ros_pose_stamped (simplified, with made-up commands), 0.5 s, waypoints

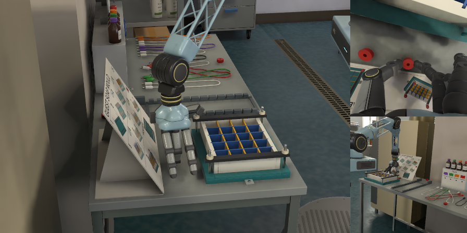R 717 442 911, -1 5 -100, -36 93 5, 25, tips 0 -26 175, 30 115 165, 0 22 177, -30 113 166. Base. Camera 571 1829 1736, 9 -89 -44, -100 -9 -2
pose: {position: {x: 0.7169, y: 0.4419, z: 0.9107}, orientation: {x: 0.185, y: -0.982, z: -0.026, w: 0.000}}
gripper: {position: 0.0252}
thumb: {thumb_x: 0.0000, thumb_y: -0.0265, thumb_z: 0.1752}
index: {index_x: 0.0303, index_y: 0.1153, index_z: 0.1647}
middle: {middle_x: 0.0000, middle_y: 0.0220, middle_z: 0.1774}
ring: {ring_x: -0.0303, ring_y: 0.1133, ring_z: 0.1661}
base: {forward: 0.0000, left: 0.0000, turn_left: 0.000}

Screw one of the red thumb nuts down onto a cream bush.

pose: {position: {x: 0.6994, y: 0.4526, z: 1.0062}, orientation: {x: 0.269, y: -0.963, z: -0.025, w: 0.005}}
gripper: {position: 0.0105}
thumb: {thumb_x: 0.0000, thumb_y: -0.0130, thumb_z: 0.1705}
index: {index_x: 0.0303, index_y: 0.1016, index_z: 0.1737}
middle: {middle_x: 0.0000, middle_y: 0.0014, middle_z: 0.1695}
ring: {ring_x: -0.0303, ring_y: 0.0983, ring_z: 0.1752}
base: {forward: -0.0001, left: 0.0000, turn_left: 0.000}
